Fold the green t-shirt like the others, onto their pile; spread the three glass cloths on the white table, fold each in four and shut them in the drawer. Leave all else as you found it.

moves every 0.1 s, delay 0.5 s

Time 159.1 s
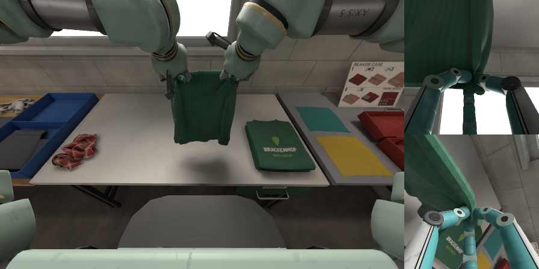C549 R525551361499571570586464537004t500490646i507505646m489501647e590511306 L479551360500571571414537464005t500510645i511498643m495491644e407507306 E500549

B489436500
B490438500
B491441500
B491444500
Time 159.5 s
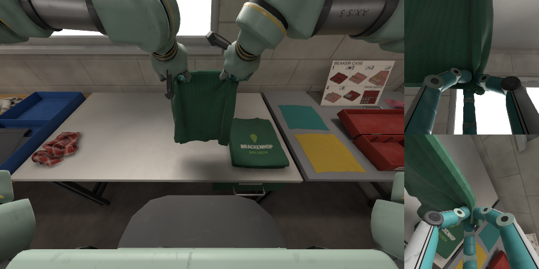C549 R525551361499571570586464537004t500490646i507505646m489501647e590511306 L479551361500571571414536464005t500510645i511498643m495491644e406507306 E500549

B492448500
B492452500
B493457500
B494462500
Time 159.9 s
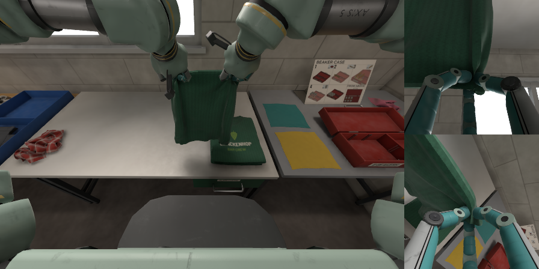C549 R525551361499571570586464537004t500489646i507505646m489501647e590511306 L479551361500571571414536464005t500510645i511498643m495491644e407507306 E500549

B495467500
R497498499500500499500 B495473500
B496478500
B498484500
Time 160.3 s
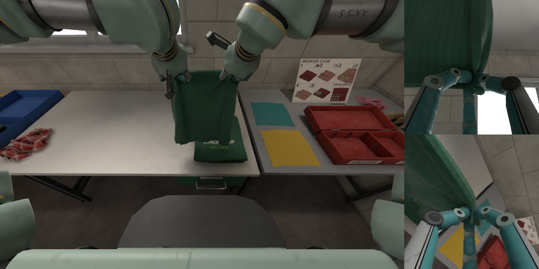C549 R524551361499571570586464537004t500489646i507505646m489501647e591511306 L479551361500571571414536464005t500510645i511498643m495491644e407507306 E500549

B499490501
hold
hold
hold
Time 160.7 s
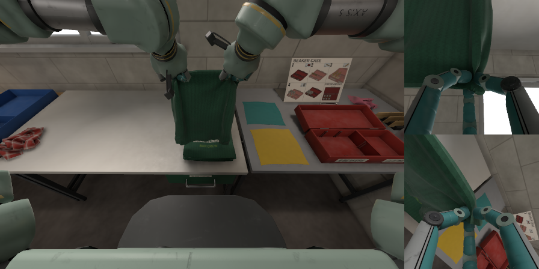C549 R524551361499571570586464537004t500489646i507505646m489501647e591511306 L479551361500571571414536464005t500510645i511498643m495491644e408507306 E500549

hold
R502499498
hold
hold
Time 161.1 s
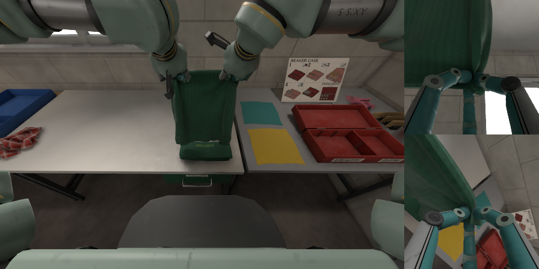C549 R524551361500571570586464537004t500489646i507505646m489501647e592510306 L479551361500571571414536464005t500510645i511498643m495491644e409507306 E500549

hold
hold
hold
hold
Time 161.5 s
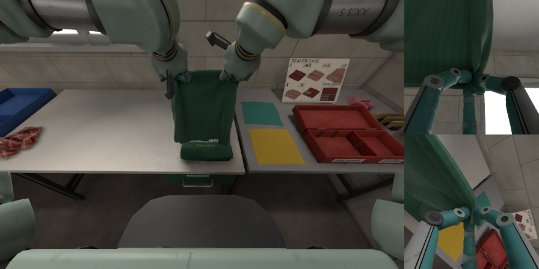C549 R525551361500571570586464537004t500489646i507505646m489501647e594510306 L479551361500571571414537464005t500510645i511498643m495491644e411507306 E500549

hold
hold
hold
hold
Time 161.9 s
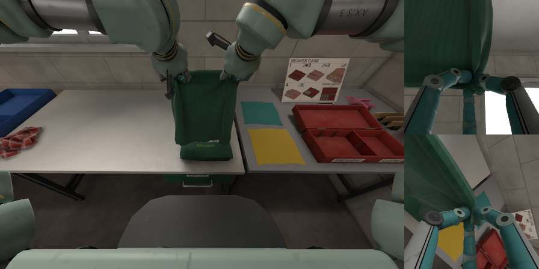C549 R525551361500571570586464537004t500489646i507505646m489501647e594510306 L479551361500571571414537464005t500510645i511498643m495491644e410507306 E500549

hold
hold
hold
hold
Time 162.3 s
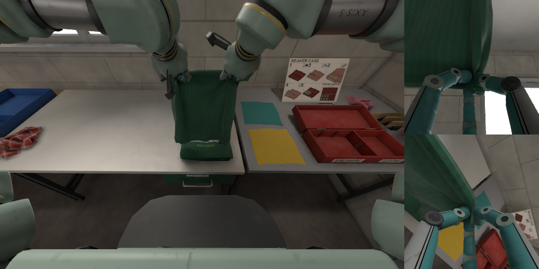C549 R525551361500571570586464537004t500489646i507505646m489501647e594511306 L479551361500571571414537464005t500510645i511498643m495491644e410507306 E500549

hold
hold
hold
hold
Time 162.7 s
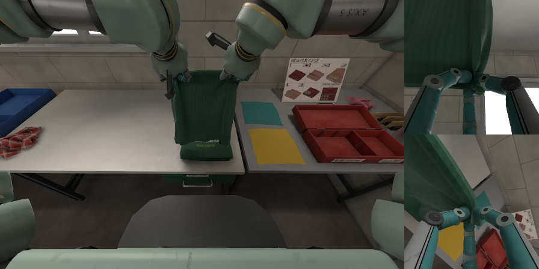C549 R525551361500571570586464537004t500489646i507505646m489501647e594510306 L479551361500571571414537464005t500510645i511498643m495491644e410507306 E500549

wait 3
R501499506 L500499506
R501499516501500500500 L501499515501500500500
R502499529 L502499529
R502499539502500500500 L502499539502500500500
R502499546 L502499546
R503499548503500500500 L502499548502500500500
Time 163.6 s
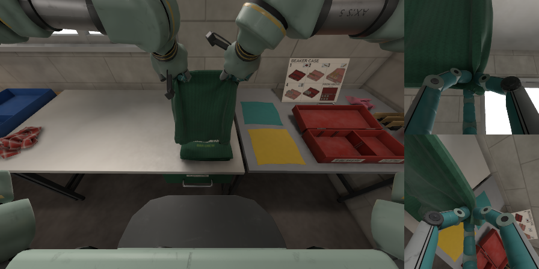C549 R525551361500571570586464537004t500489646i507505646m489501647e594510306 L479551361500571571414537464005t500510645i511498643m495491644e410507306 E500549

R503498549 L502499548503500500500
R503498548503500500500 L502498548
R503498548503500500500 L502498548503500500500
R503499548503500500500 L502498548503500500500
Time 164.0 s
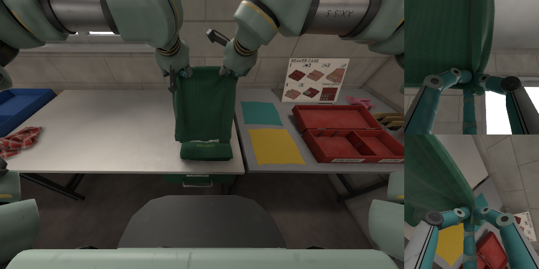C549 R525552372500570571586463537004t500489646i507505646m489501647e592513308 L480551372500570571414537464005t500510645i511498643m495491644e413512310 E500549

R503499548503499500500 L502500548503499500500
R503500549503499500500 L502501548
R503502548503500500500 L502503548503500500500
R503505548503500500500 L502505548503500500500
